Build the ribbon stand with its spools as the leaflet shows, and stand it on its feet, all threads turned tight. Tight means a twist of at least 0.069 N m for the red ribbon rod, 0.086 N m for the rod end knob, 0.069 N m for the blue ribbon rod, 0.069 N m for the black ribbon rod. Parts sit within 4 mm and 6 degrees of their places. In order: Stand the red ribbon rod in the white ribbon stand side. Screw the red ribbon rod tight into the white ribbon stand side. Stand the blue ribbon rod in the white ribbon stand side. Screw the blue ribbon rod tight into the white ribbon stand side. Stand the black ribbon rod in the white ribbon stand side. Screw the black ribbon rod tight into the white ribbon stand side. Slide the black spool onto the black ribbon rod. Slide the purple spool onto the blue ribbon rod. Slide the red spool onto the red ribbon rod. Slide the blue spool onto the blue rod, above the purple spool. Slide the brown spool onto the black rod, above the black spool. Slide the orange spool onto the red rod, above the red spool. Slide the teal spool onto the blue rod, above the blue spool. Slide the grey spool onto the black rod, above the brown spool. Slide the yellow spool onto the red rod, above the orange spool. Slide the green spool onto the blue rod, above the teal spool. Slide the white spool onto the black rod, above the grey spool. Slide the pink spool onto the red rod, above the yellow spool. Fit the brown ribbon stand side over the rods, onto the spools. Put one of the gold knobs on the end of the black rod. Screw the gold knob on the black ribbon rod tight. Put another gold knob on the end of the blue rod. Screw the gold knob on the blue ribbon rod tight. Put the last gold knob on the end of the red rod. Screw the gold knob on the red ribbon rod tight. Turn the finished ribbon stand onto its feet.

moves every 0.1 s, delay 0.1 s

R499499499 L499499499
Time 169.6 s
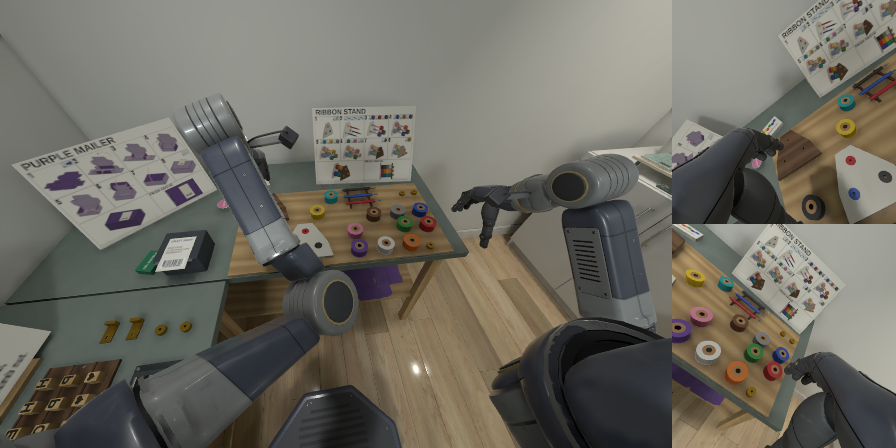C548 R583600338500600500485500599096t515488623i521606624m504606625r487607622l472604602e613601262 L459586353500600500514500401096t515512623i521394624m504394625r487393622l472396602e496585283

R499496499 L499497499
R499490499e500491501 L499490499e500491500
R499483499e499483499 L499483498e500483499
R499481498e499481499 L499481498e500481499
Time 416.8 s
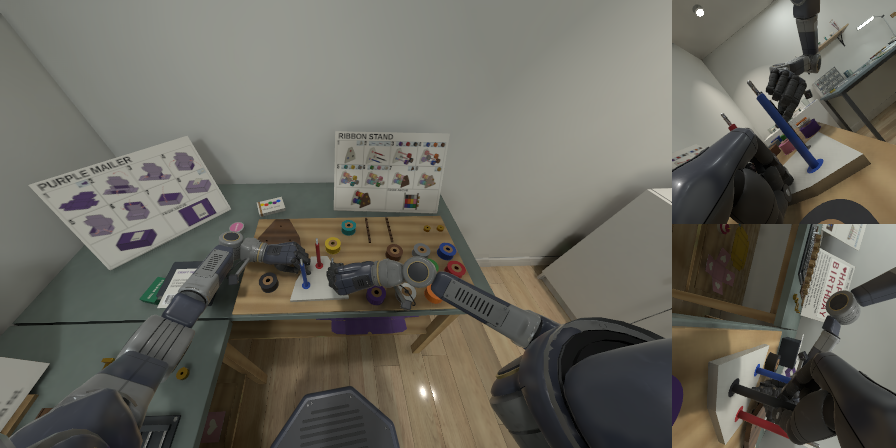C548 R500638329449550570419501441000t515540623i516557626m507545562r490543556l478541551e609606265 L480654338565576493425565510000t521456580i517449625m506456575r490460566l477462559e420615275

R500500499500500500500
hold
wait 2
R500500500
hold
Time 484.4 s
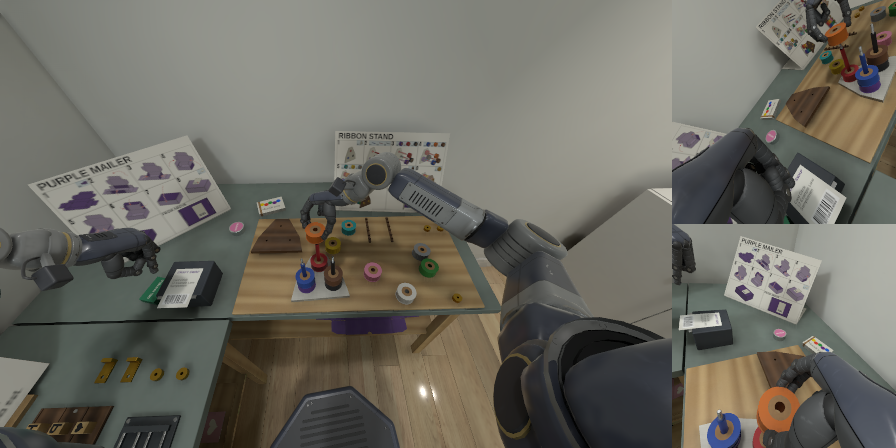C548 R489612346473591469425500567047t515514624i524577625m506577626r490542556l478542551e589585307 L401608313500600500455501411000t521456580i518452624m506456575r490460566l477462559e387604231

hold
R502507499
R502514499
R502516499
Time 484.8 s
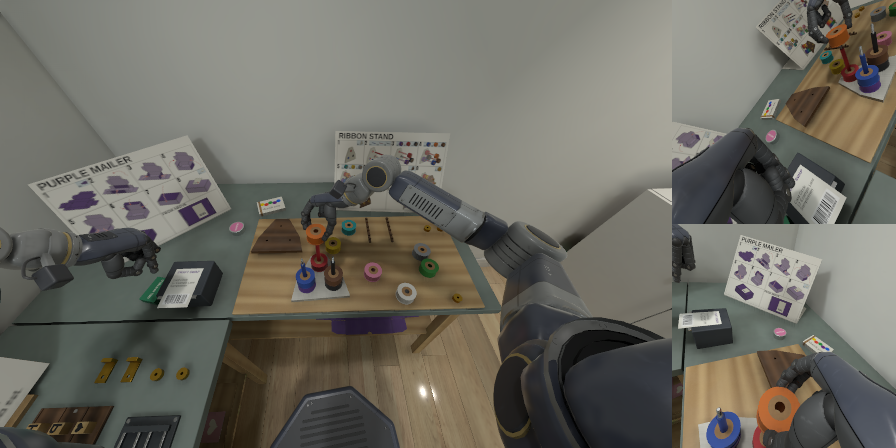C548 R489615346473591470425500567047t515514624i524577625m506577626r490542556l478542551e589586306 L401608313501600500455501411000t521456580i518452624m506456575r490460566l477462559e387604231

R501514499
R501512499
R501509499
hold
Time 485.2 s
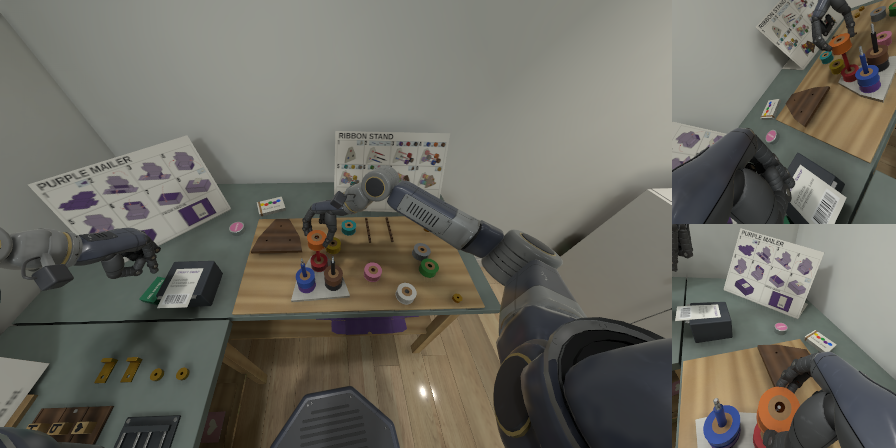C548 R489621346473591470425500567047t515514624i524577625m506577626r490542556l478542551e589590305 L401608313501600500455501411000t521456580i518452624m506456575r490460566l477462559e387604231

R501501499
hold
hold
R500513499e500502499
R500527499
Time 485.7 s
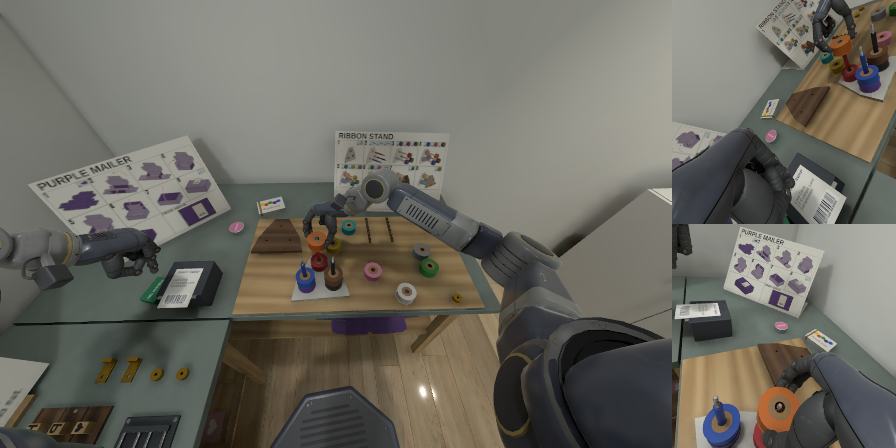C548 R490622346473591470426500567047t515514624i524577625m506577626r490542556l478542551e589591304 L401608313501600500455501411000t521456580i518452624m506456575r490460566l477462559e387604231

R501536499
R501538499
R501529499
R501518499
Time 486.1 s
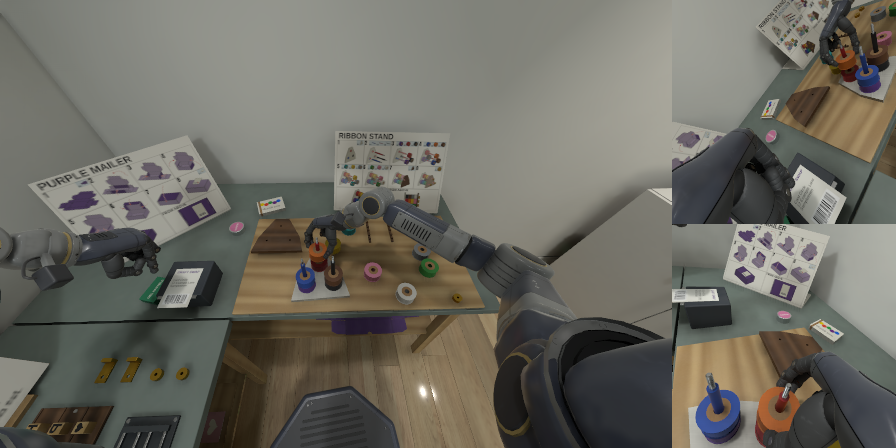C548 R489636346473591469425501567047t515514624i524577625m506577626r490542556l478542551e588597301 L401608313501600500455501411000t521456580i518452624m506456575r490460566l477462559e387604231

R501508500
hold
R501499499
hold
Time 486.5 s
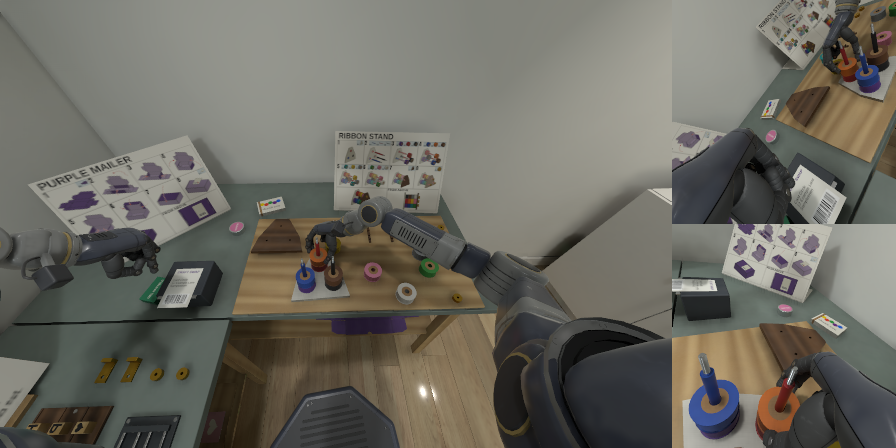C548 R489641346473591470425500567047t515514624i524577625m506577626r490542556l478542551e587600300 L401608313501600500455501411000t521456580i518452624m506456575r490460566l477462559e387604231

Rt500510499i499496500m500496499
Rt500503500i500499500m500499500
Rt500499500i500501500m500501500
Rt500498500i500502500m500502500
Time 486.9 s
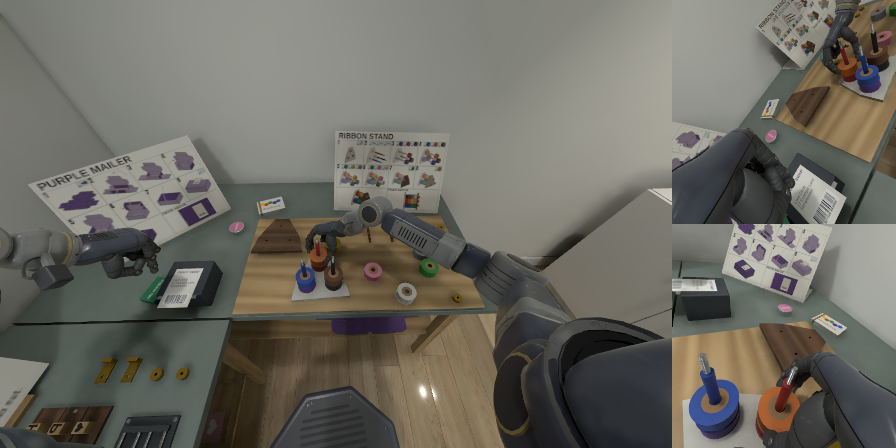C548 R489641346473591470426500567048t515514624i524577625m506577626r490542556l478542551e587600300 L401608313501600500455501411000t521456580i518452624m506456575r490460566l477462559e387604231

R501498499t500497500i500503500m500503500
R502487501t500496500i500504500m500504500e502491505
R505477507501500499500t500495500i500506500m500506500r500500503l500499504
R516484524503500497500t500497500r500499504l500499503
R527498541505500496500r500498507l501498506
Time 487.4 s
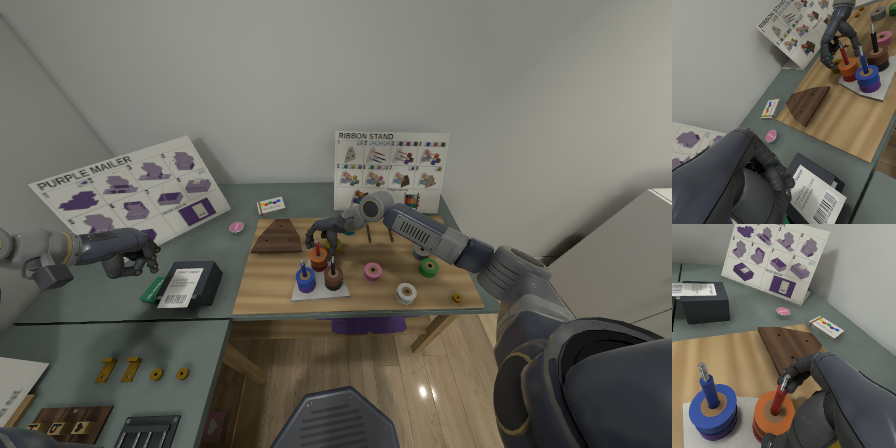C548 R490636347474592470426500567058t515509624i524582625m507582626r490542557l478541551e588596302 L401608313501600500455501411000t521456580i518452624m506456575r490460566l477462559e387604231

R532505549506500496500l500499503
R533507550506500495500r500499505l500500503e492489511
R533507549506500495500r500500502l500500502e489487513
R530506546506500495500r500500502
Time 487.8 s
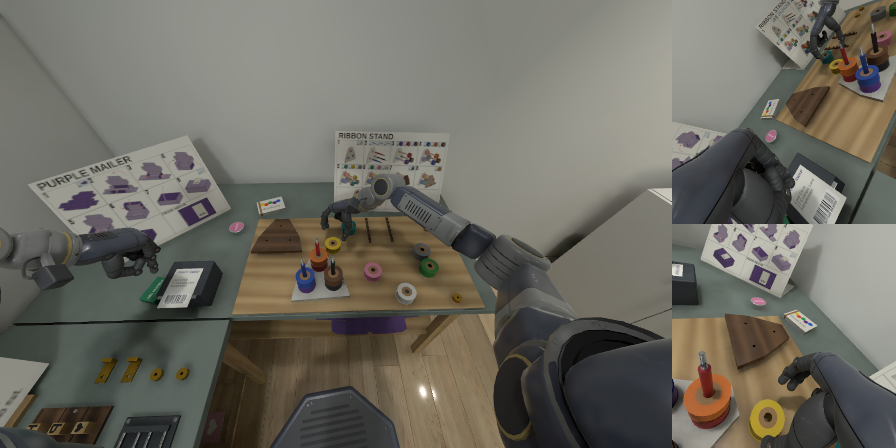C548 R504637368480595477426501567062t515508624i524585625m507585626r490540564l478540557e586592305 L401608313500600500455500411000t521456580i518452624m506456575r490460566l477462559e387604231

R523504535505500496500
R516503522504500497500l500500501
R509502510
hold
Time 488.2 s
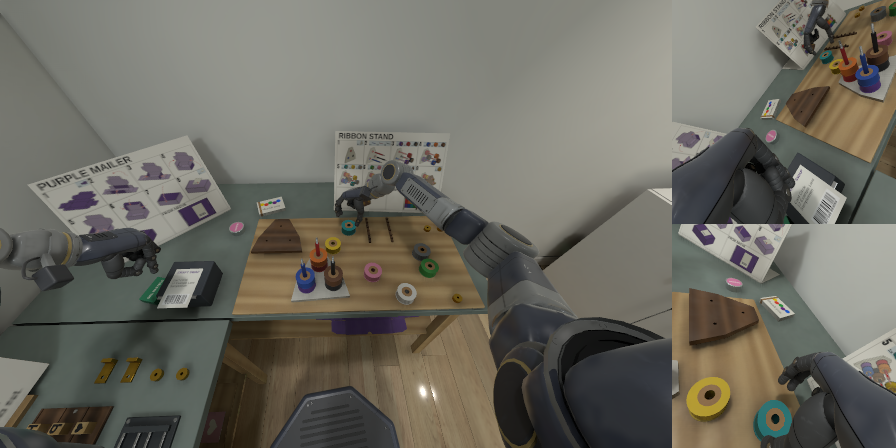C548 R514640384486598484425501566062t515508624i524585625m507585626r490540566l478540558e581589309 L401608313500600500455500411000t521456580i518452624m506456575r490460566l477462559e387604231

hold
hold
R500511500l501499501
R500523500
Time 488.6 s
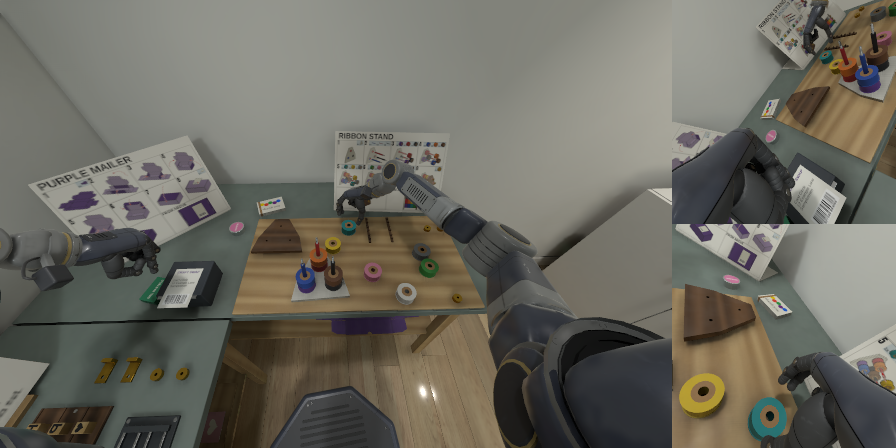C548 R515640385486598484425500567062t515508624i524585625m507585626r490540566l478540559e580589310 L401608313501600500455501411000t521456580i518452624m506456575r490460566l477462559e387604231

R500526500
R500522499
R500513498
hold
